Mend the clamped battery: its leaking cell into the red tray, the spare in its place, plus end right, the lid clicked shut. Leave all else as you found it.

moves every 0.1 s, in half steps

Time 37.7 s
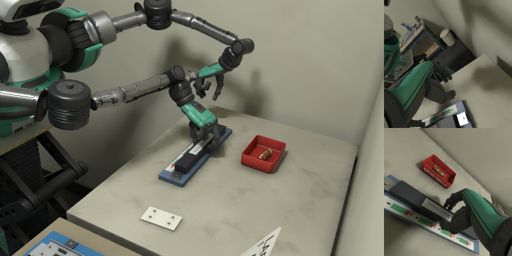C529 R522652497505600496588494453037t515519624i524570626m507570626r490543555l478542551e437603449 L527639551500600500589500454029t515475625i524432625m507431626r491460566l478461559e479576580

R500440500t500494500i500508500m500508500r500498504l500499503e503458497
R500418500t500490500i500513500m500512500e504444498
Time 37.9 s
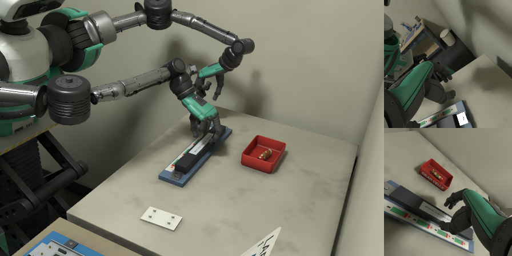C529 R522644497505600496588494452045t515515624i524575626m507575626r490542558l478541552e437600449 L527638551500600500589500454029t515475625i524432625m507431626r491460566l478461559e479576580

R500404500t500487500i500516500m500516500r500498507l501498506e503442501
R500408500e500440504
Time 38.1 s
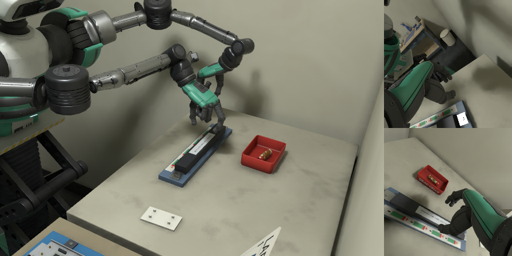C529 R522634497505600496588494452063t515507624i524586626m507586626r490541562l478539556e438594449 L526639551500600500589500454029t515475625i524432625m507431626r491460566l478461559e479576580

R500428500r500500504l500500503e497450503
R499454498r500500502l500500502
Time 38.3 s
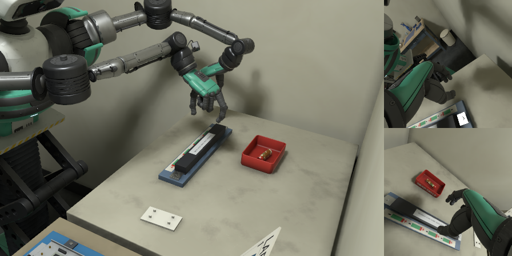C529 R522628497505600496588494452069t515504624i524588626m507589626r490541564l478540557e437588449 L527638551500600500589500454029t515475625i524432625m507431626r491460566l478461559e479576580

R498480501r500500502
R500494500
